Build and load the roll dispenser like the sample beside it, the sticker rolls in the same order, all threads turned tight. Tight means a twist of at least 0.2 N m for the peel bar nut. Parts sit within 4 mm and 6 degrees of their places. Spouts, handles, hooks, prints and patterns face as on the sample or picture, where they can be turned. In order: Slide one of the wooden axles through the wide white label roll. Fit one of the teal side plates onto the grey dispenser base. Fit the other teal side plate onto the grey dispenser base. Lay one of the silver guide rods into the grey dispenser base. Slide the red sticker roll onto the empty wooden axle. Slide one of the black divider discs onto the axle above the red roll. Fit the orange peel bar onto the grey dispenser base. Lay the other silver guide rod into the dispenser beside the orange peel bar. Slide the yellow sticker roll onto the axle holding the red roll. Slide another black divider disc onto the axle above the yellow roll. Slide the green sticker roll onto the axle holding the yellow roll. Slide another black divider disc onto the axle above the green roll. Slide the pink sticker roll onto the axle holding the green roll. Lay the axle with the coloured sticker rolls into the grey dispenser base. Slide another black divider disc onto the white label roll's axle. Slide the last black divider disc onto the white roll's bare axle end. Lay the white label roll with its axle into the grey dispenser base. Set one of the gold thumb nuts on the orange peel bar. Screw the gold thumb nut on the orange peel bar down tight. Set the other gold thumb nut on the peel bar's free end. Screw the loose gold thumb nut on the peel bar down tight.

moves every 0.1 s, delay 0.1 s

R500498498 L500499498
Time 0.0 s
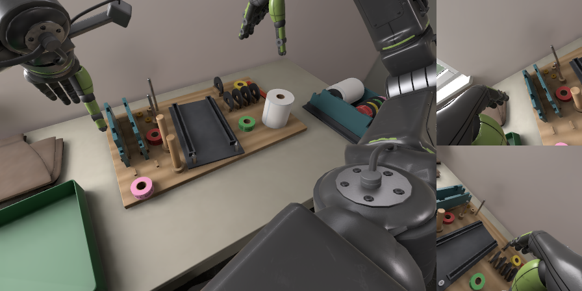C549 R524551374500600500434500575096t515488623i521606624m504606625r487607622l472604602e590552329 L437564329500600500566500425096t515512623i521394624m504394625r487393622l472396602e403535254 E459549

B500497498
B500490494
B500480488
L503499501 B501470482
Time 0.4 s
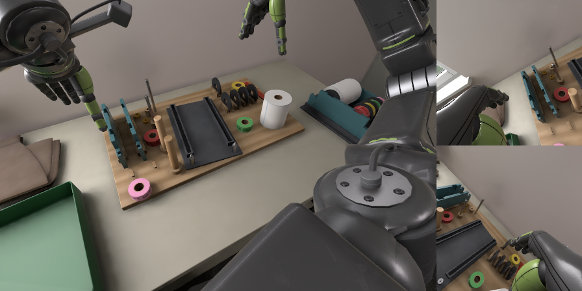C549 R525550374500600500434500575096t515488623i521606624m504606625r487607622l472604602e592552330 L437564329501600500566500425096t515512623i521394624m504394625r487393622l472396602e405535256 E459549

R504501502 B501462476
B500455472
B500450469
B500447467
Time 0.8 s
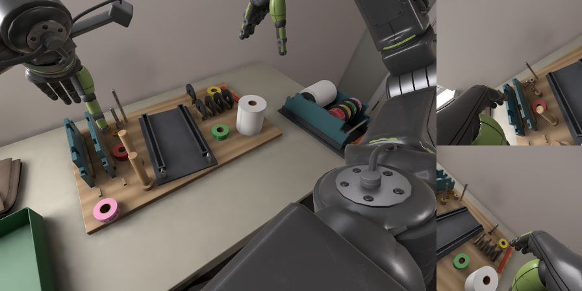C549 R525551374500600499434500575096t515488623i521606624m504606625r487607622l472604602e591552328 L437564329500600500566500425096t515512623i521394624m504394625r487393622l472396602e404535254 E459549

B500446467
B499447468
B500450469
B500455472
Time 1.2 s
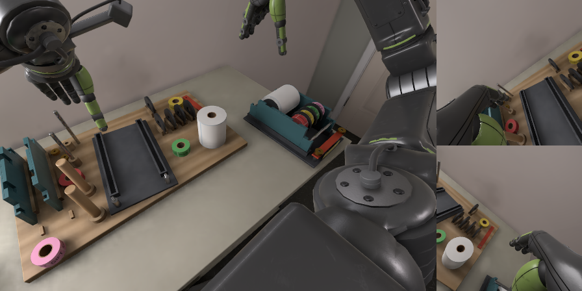C549 R524551374500600499434500575096t515488623i521606624m504606625r487607622l472604602e590552328 L437564329500600500566500425096t515512623i521394624m504394625r487393622l472396602e403535254 E459549

B500462476
B500470482
B501479487
B500489493
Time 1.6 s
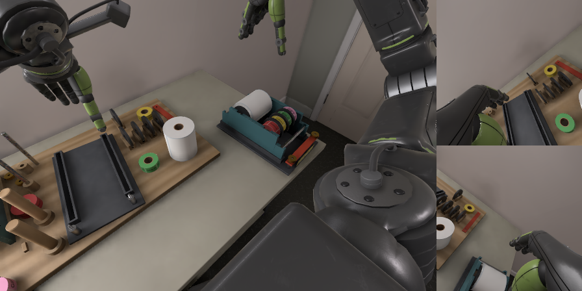C549 R524551373500600499434500575096t515488623i521606624m504606625r487607622l472604602e587552328 L436564328500600500566500425096t515512623i521394624m504394625r487393622l472396602e401535252 E459549

hold
hold
hold
hold
